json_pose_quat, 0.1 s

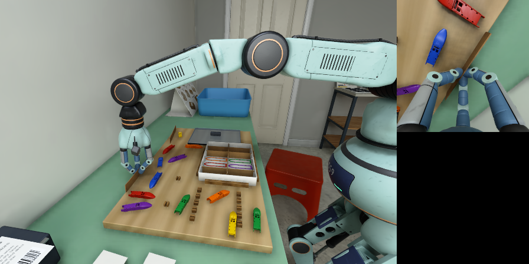R 683 147 845, 5 0 -100, 100 4 5, 0, tips 0 -8 146, 6 4 145, -5 4 145. Base. Camera 378 592 1181, 21 -90 -39, -97 -22 -2
{"arm": {"position": [0.683, 0.147, 0.845], "rotation": [0.017, 0.694, 0.720, 0.020], "gripper": 0.000, "thumb": [0.000, -0.008, 0.146], "index": [0.006, 0.004, 0.145], "middle": [-0.005, 0.004, 0.145]}, "base": [0.000, 0.000, 0.000]}

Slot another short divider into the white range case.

{"arm": {"gripper": 0.034, "thumb": [0.000, 0.018, 0.127], "index": [-0.024, -0.014, 0.118], "middle": [0.025, -0.015, 0.118]}}
